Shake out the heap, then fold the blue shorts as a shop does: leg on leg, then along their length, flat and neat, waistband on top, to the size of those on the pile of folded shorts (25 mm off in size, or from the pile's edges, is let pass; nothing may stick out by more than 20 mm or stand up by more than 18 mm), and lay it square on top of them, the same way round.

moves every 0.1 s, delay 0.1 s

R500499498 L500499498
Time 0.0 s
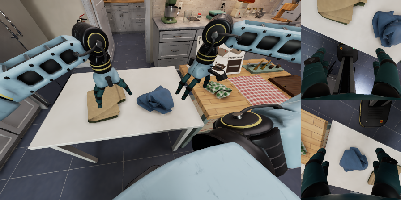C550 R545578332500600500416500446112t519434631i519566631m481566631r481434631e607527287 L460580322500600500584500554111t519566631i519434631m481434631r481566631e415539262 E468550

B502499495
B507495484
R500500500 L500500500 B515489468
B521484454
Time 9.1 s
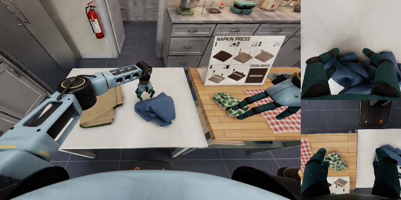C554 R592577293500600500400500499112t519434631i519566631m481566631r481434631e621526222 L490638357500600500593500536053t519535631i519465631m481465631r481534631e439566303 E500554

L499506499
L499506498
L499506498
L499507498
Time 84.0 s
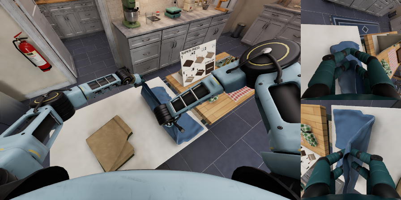C554 R532636313534589531433546441000t518489628i519505627m481507628r481492628e571538302 L482632387536572559581444520000t519503631i519494632m481491630r481504631e417576295 E500554

R512499503 L510498504 B496509500
R511499502 L509498504 B497508500
R510499501 L508498503 B497506499
R508500501 L507499503 B497505499
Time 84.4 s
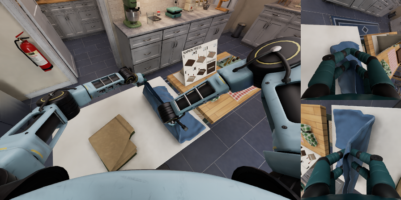C554 R536636315534589531434546441000t518489628i519505627m481507628r481492628e575537302 L486632388536572560580444520000t519503631i519494632m481491630r481504631e421576296 E500554

R507500500 L506499502 B498505500
R506499499 L504498501 B499504500
R504499499 L502498501
B499501500
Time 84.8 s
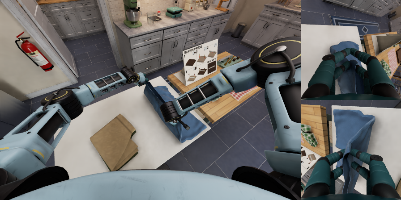C554 R538636316534589531433546441000t518489628i519505627m481507628r481492628e576537301 L488632389536572560580444520000t519503631i519494632m481491630r481504631e423576297 E500554

hold
hold
hold
hold
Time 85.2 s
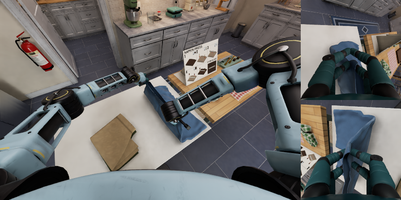C554 R538636316534589531433546441000t518489628i519505627m481507628r481492628e576537301 L488632389536572560580444520000t519503631i519494632m481491630r481504631e423576297 E500554

R500499499 L500499499
hold
L500499498
hold
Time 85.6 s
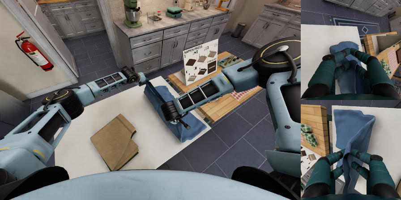C554 R538636316534589531434546441000t518489628i519505627m481507628r481492628e576537301 L488632389535572560580444520000t519503631i519494632m481491630r481504631e423576296 E500554

hold
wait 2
R496503496 L496502497
R492506493e498513503 L492506494499500500500
R487511490e496523505 L486512491
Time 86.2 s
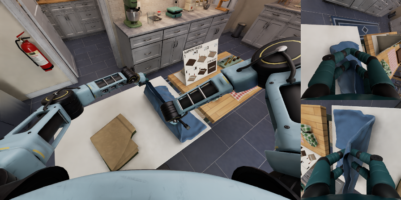C554 R537637315534589531434546441000t518489628i519505627m481507628r481492628e575538302 L487633389535572560580444520000t519503631i519494632m481491630r481504631e422576296 E500554

R483514488e497531505 L482516489
R481516487500500501500e494532505 L480518487499499500500
R481517487m500471481e492535503 L479519487498499500500
R481517487500500501500e491533502 L480518487
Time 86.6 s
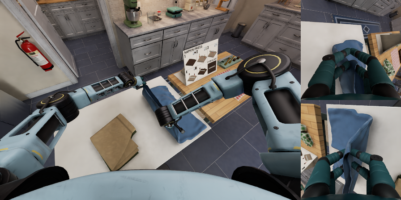C554 R532642312534589531433546441000t518489628i519505627m481507628r481492628e574547303 L482639385535573559580444521000t519503631i519494632m481491630r481504631e419578294 E500554

R481519486499500501500e492536500 L480520487498500501500
R481518487e493536498 L480519487498500501500
R481518487i500474483e491535497 L481519487498500500500
R481519487e490534496 L481520487498499500500
